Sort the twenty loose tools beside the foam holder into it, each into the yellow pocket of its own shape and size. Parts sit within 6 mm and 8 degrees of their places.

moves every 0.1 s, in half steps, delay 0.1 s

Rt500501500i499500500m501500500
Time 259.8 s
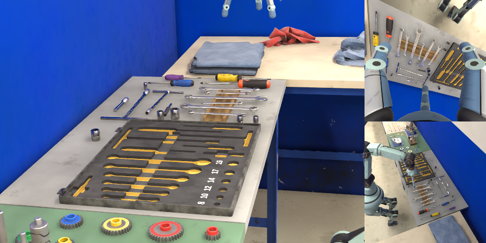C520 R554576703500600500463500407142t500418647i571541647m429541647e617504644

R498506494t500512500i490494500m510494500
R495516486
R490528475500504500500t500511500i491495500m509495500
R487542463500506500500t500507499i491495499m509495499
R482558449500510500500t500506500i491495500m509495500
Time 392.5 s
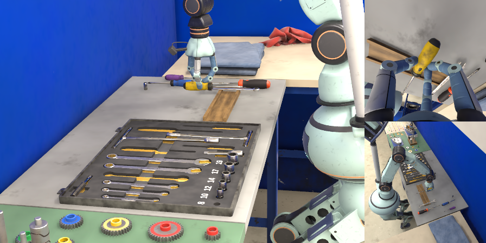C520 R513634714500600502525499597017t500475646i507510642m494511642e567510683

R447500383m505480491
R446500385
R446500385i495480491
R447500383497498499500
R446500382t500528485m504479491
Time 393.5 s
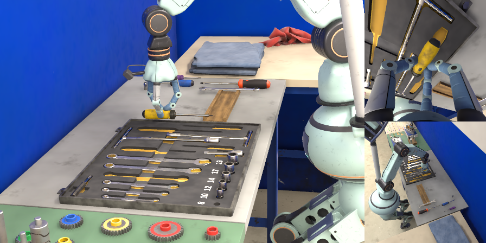C520 R484633650500600501524499597017t500475646i507510642m494510642e551518663

R452510397498498501500
R460518413
R474524440
R486526469
R494516487i498479492m501478492
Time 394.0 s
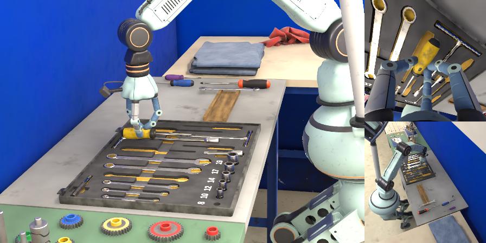C520 R473637624500600501523499597017t500475646i507510642m494510642e541529651

hold
R500500500498500501500
hold
R499500503
R502508503
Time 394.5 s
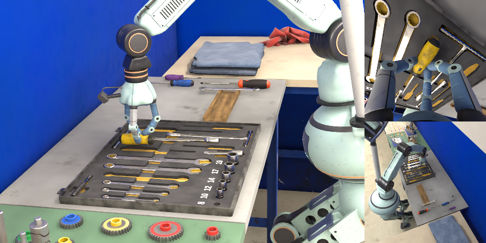C520 R472639622500600500523500597017t500475646i507510642m494510642e540531650

R503518505499502503500
R502518503
R501514502500502500500
R500514500
R500514500t500522489i497486494m502485494
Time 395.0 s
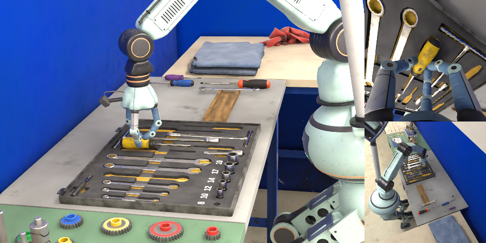C520 R472643623499600500525501597017t500475646i507510642m494510642e539531650

R500508500t500508497i499496498m501496498
R500504500t500499500i501500500m499500500
R500502500t500497500i503501500m497501500
Rt500495500i505502501m495502501
Rt500490500i515506503m484506503
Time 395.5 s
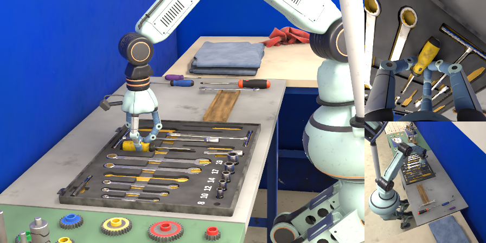C520 R472645623499600500525501597020t500473646i508511642m493511642e539532650

Ri518505504m481506504
Rt500496500m485504503
R500498500t500502500m491501502
R500484500i504501501
R502470506t500505500i501499501m500499501
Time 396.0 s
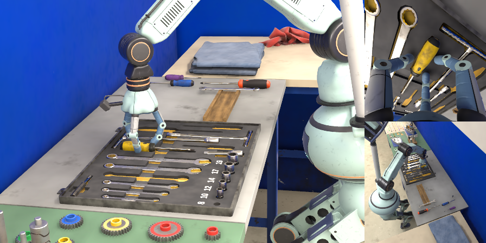C520 R472645623499600500525501597048t500465646i525516646m474516646e539532650

R504460531t500502500i498498500m502498500
R508458562t500508498i489493497m511493497
R515470594500498500500t500503499i497498499m503498499
R519484617t500508498i492495497m509495497
R520494629502498499500t500497501i505503502m495503502
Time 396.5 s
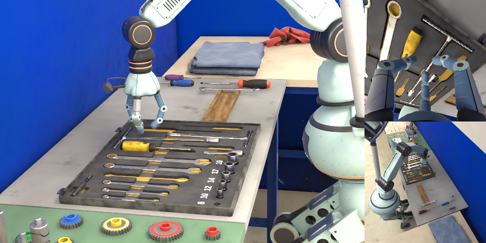C520 R474636635499600499524501597034t500473645i520512645m480512645e544525656

R520500629i505503502
R520500629502498499500m493504502
R521500631t500498501
R521500626500498500500
R519500627
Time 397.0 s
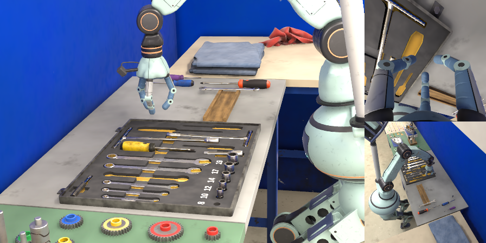C520 R480635671499600500523501597043t500470646i525515646m475515646e549520671

R520500629502498499500
R520500629
R519500627502498499500
R519502627
R519500627503498501500
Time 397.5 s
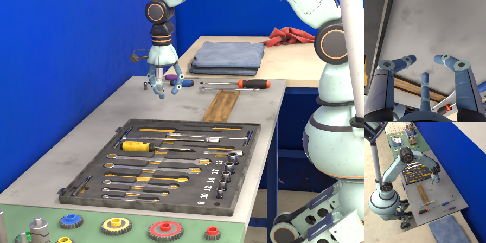C520 R485635706499600499521501598044t500470647i525515646m474515646e551520684

R522500628
R520500625
R520502629502498499500
R520502629
R519502627500498500500
